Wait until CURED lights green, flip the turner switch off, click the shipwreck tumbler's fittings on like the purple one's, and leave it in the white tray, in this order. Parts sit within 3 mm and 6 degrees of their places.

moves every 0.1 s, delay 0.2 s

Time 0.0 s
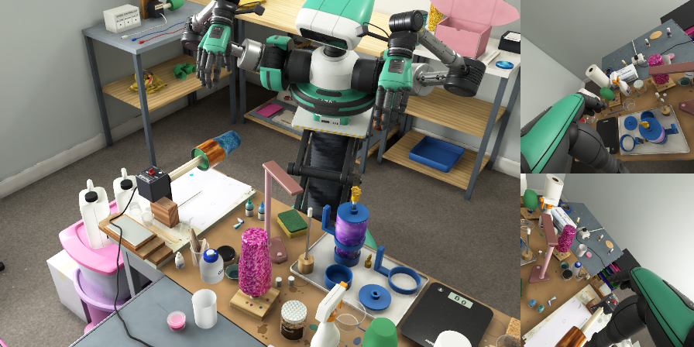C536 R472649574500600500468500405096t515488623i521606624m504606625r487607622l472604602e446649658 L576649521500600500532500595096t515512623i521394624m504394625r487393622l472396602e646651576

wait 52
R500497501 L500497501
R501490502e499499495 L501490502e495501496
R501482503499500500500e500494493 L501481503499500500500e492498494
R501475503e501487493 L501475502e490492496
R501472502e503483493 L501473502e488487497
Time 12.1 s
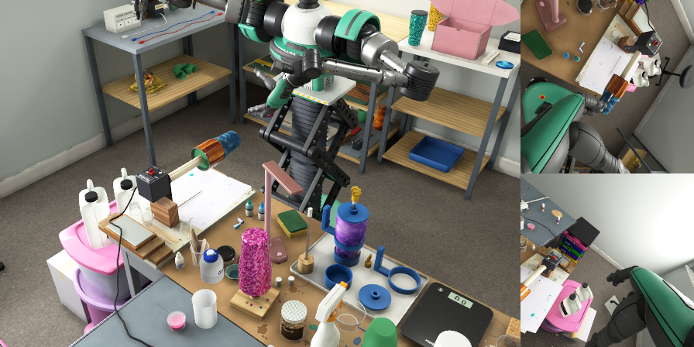C536 R420620629500600500436500423096t515488623i523606624m506606625r490540566l479539560e428628710 L497666585432514572510405528096t515512623i521394624m504394625r487393622l472396602e613653574

L505506508514494496500
L502502503506497498500
hold
hold
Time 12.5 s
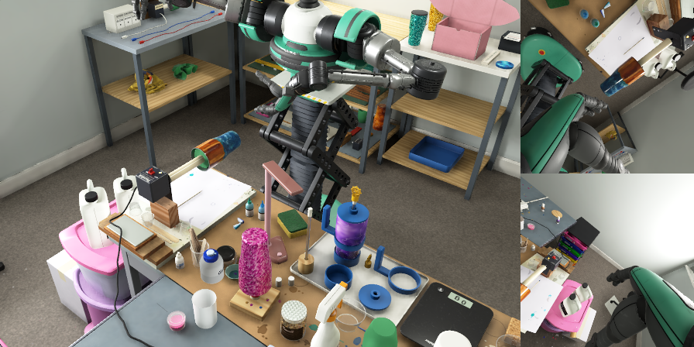C536 R420620629500600500436500423096t515488623i523606624m506606625r490540566l479539560e428628711 L499669590422500563500400500096t515512623i521394624m504394625r487393622l472396602e620653578

hold
hold
L500500500
hold
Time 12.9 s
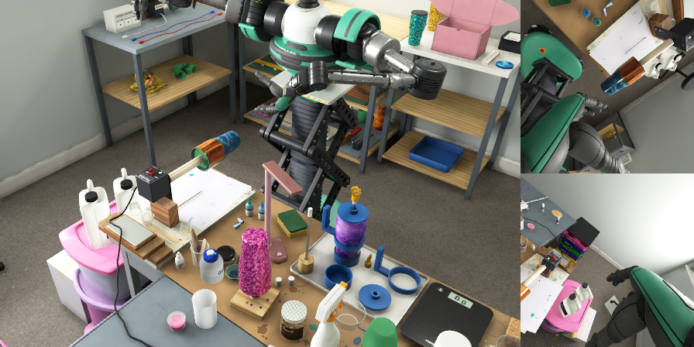C536 R420620629500600500436500423096t515488623i523606624m506606625r490540566l479539560e428628710 L499669590422500563500400500096t515512623i521394624m504394625r487393622l472396602e620653578

R502501498500499499500
R505502495499498498500
R510504491497497496500e500500500
R515506487496496493500e500500500
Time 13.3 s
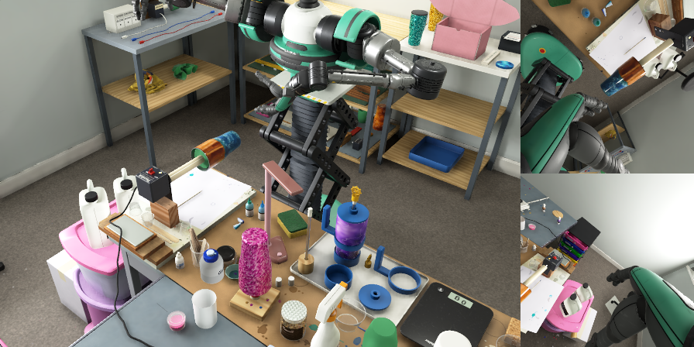C536 R420620628501600500437501423096t515488623i523606624m506606625r490540566l479539560e428628710 L499669590422500563500400500096t515512623i521394624m504394625r487393622l472396602e620653578

R520508483495495490500e500500499
R525509480495494487500e500500498
R531510478494494485500e500500498
R537509476493493481500e500500498
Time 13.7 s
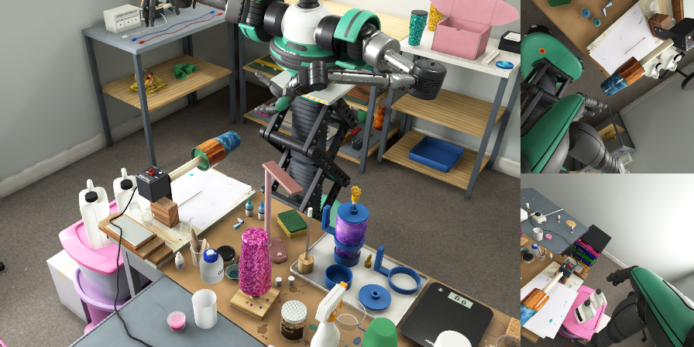C536 R428623622512599495442503419096t515488623i523606624m506606625r490540566l479539560e428628710 L499669590422500563500400500096t515512623i521394624m504394625r487393622l472396602e619654578

R542509476493494477500e500501499
R546506476493495473500e499503497
R549503477493496468500e499503498
R550498478494498464500e500500499
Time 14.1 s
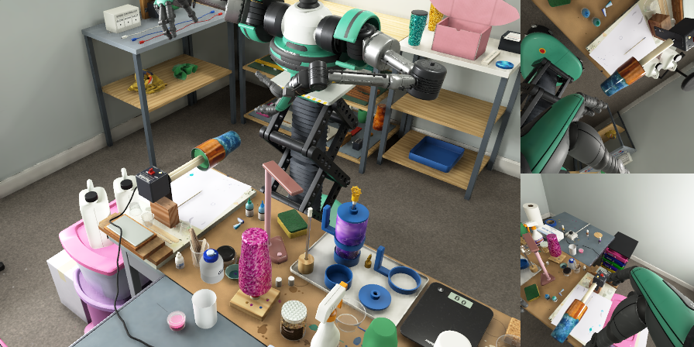C536 R445627611541591488451511413096t515488623i523606624m506606625r490540566l479539560e428628709 L499669590422500563500400500096t515512623i521394624m504394625r487393622l472396602e619654578

R549494480497500460500e500501498
R545488480499503456500e499504498
R537483478501506453500e499504497
R526480477504510450500e499504497
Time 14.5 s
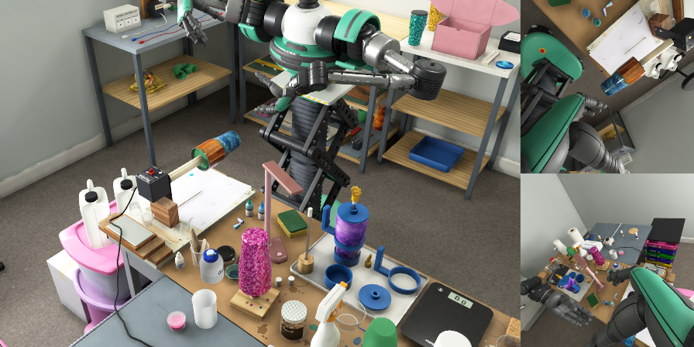C536 R467624602581557485464528411096t515488623i523606624m506606625r490540566l479539560e428629708 L499669590422500563500400500096t515512623i521394624m504394625r487393622l472396602e619654578

R514480474508513448500e499504499
R501483471511515446500e499504498
R492488469517516442500e500503494
R486495467523515439500e499506492 Le501499500
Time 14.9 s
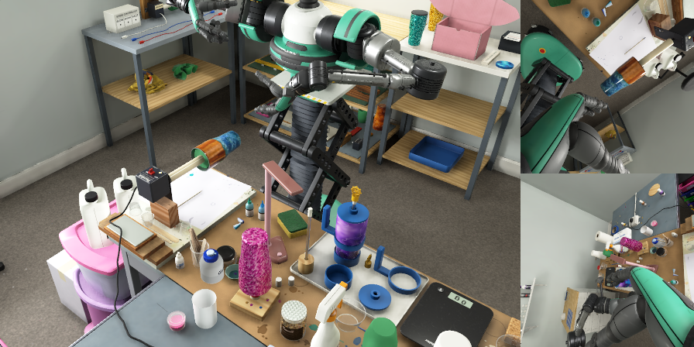C536 R477614591596492472481555419096t515488623i523606624m506606625r490540566l479539560e428630706 L499669590422500563500400500096t515512623i521394624m504394625r487393622l472396602e620653578

R480506466527514438500e499509490
R475518466529514438500e499508489 Le499498500
R471536467531515439500e499510489 Le500502500
R472537472530515443500e500508490
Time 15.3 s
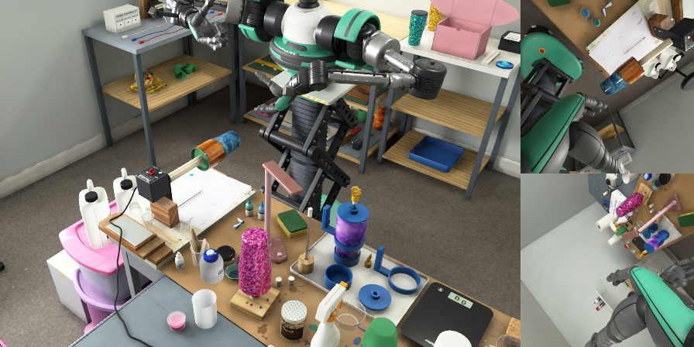C536 R469611576552438441527577442096t515488623i523606624m506606625r490540566l479539560e427632703 L499669590422500563500400500096t515512623i521394624m504394625r487393622l472396602e620653578

R475517481522514451500e501504492 Le500502500
R479491489515513459500
R484483495512512464500
R489488498513510466500e501500495
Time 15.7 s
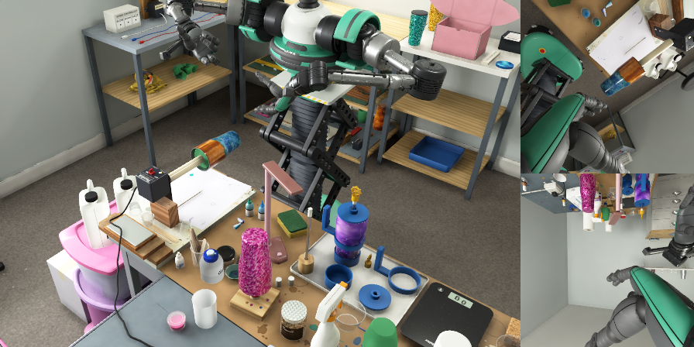C536 R455621564489449415572555458096t515488623i523606624m506606625r490540566l479539560e427635699 L499669590422500563500400500096t515512623i521394624m504394625r487393622l472396602e619654578

R495495500514507468500e501500497
R498500502515505470500e501497497 Le501497500
R494517504520507470500
R490535507525510470500
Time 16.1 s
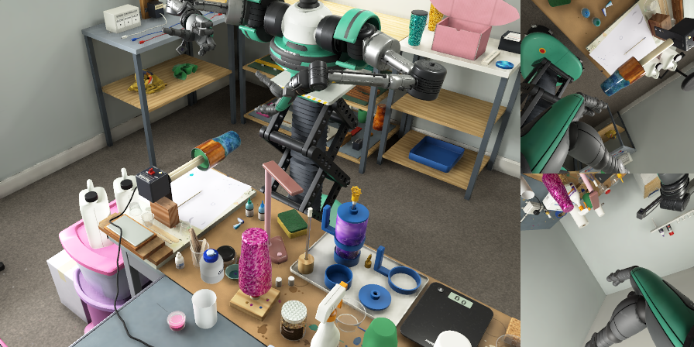C536 R450619563458484411587521455096t515488623i523606624m506606625r490540566l479539560e428634697 L499670590422500563500400500096t515512623i521394624m504394625r487393622l472396602e619654578

R490544511528512472500
R494542515527511475500
R498536518524509478500
R501531519522508481500
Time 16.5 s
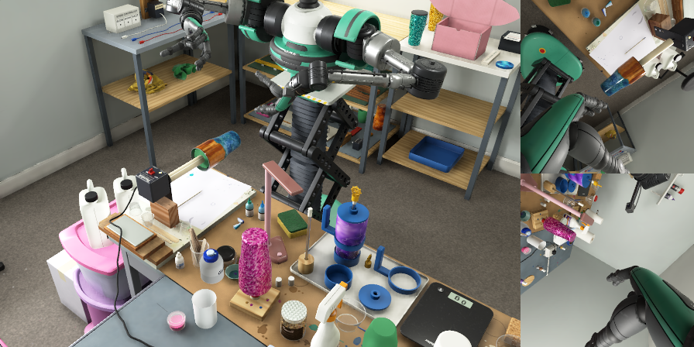C536 R446635567449530419585505448096t515488623i523606624m506606625r490540566l479539560e428633697 L499669590422500563500400500096t515512623i521394624m504394625r487393622l472396602e620653578

R504526519519507484500
R505520517516505487500
R505515515513504489500
R504511511510503492500
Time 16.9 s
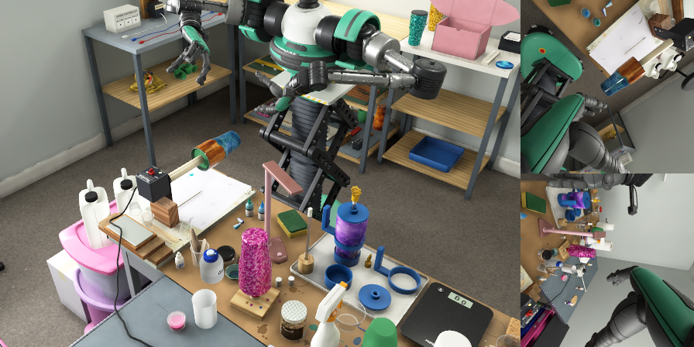C536 R447650576455567441580500439096t515488623i523606624m506606625r490540566l479539560e428633697 L499669590422500563500400500096t515512623i521394624m504394625r487393622l472396602e620653578

R503507507507502495500
R502503504
hold
hold
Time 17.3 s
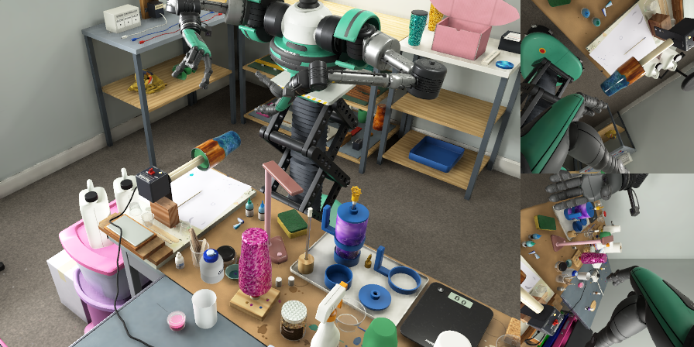C536 R448654580459576450578500437096t515488623i523606624m506606625r490540566l479539560e428633697 L499669590422500563500400500096t515512623i521394624m504394625r487393622l472396602e620653578

hold
hold
hold
R496507495 L498507500
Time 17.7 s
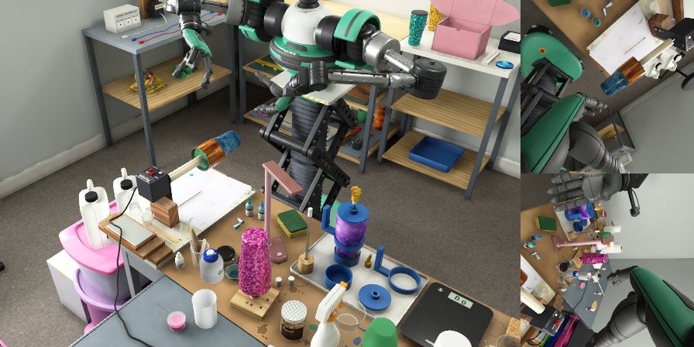C536 R448654580459576450578500437096t515488623i523606624m506606625r490540566l479539560e428633697 L499669590422500563500400500096t515512623i521394624m504394625r487393622l472396602e620653578

R492515490 L495517501
R488524484 L492527501
R485529480 L490534500
R482536476 L489541500
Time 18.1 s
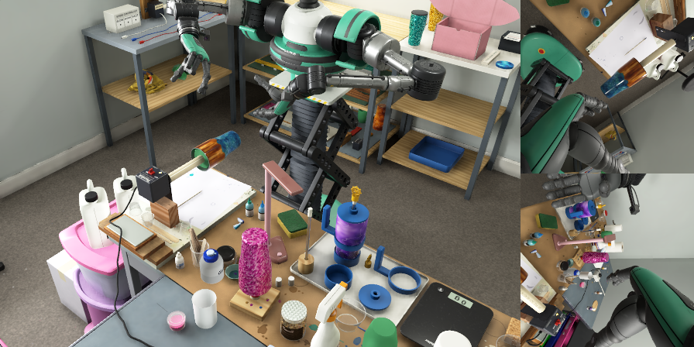C536 R446658578459576450578500437096t515488623i523606624m506606625r490540566l479539560e428634695 L498674590422500563500400500096t515512623i521394624m504394625r487393622l472396602e619654577

R480539474500500500500e504515480 L487546501
R479540474 L487548501
R480539476 L487546501
R481539479 L487544500
